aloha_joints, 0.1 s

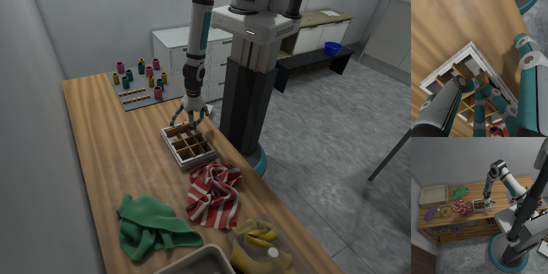R joints -16 56 111 2 12 -59, 491 129 81, 2 1 -100, 28 96 1, 2, tips 0 -7 145, 89 -29 145, 6 8 146, -6 8 147, -89 -29 145. Torso joints 867. Base. Camera 1054 738 769, -54 -50 -68, -71 70 5
[-0.286, 0.978, 1.938, 0.026, 0.204, -1.024, 0.01, 0.000, -0.007, 0.145, 0.089, -0.029, 0.145, 0.006, 0.008, 0.146, -0.006, 0.008, 0.147, -0.089, -0.029, 0.145, 0.867, 0.000, 0.000, 0.000]

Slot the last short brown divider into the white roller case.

[-0.290, 0.991, 1.933, -0.011, 0.193, -0.984, 0.05, -0.001, 0.013, 0.130, 0.089, -0.029, 0.145, -0.008, -0.012, 0.129, 0.006, -0.005, 0.136, -0.090, -0.029, 0.145, 0.867, 0.000, 0.000, 0.000]
